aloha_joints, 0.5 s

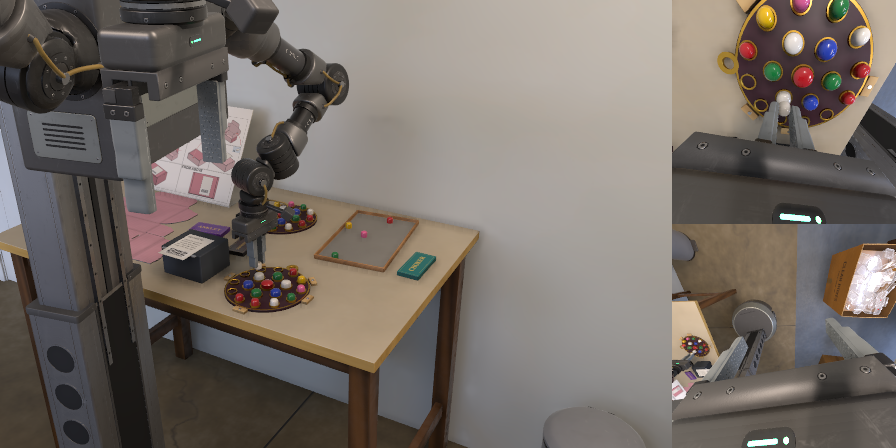R joints -13 138 16 107 -71 43 127, 414 -479 592, 0 0 -100, 0 -100 0, 110. L joints 37 57 -123 129 -18 -64 -71, 112 311 58, 0 0 -100, -27 -96 0, 16. Torso joints 913. Base. Camera 687 -928 779, -27 87 -42, 96 30 0
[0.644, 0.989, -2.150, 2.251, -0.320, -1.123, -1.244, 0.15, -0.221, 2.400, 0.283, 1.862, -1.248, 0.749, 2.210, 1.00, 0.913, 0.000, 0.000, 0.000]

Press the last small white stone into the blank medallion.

[0.605, 0.653, -2.126, 2.246, -0.955, -1.297, -0.463, 0.00, -0.221, 2.399, 0.283, 1.863, -1.248, 0.749, 2.210, 1.00, 0.913, 0.000, 0.000, 0.000]
